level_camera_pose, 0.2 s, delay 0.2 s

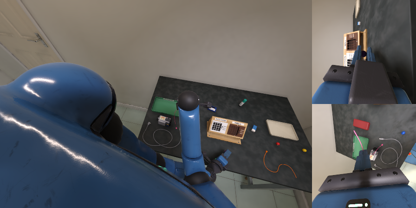R 161 542 362, 20 87 45, 11 43 -89, 0. L 451 798 186, 78 28 57, -21 96 -18, 18. Base. Camera 855, 0 81 58, 100 0 0
R540635340520587545511543411000 L613700297578528557479596482018 B500500500

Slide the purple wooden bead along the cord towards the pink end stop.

R542636341521587544508543410000 L613700297578528557479596482000
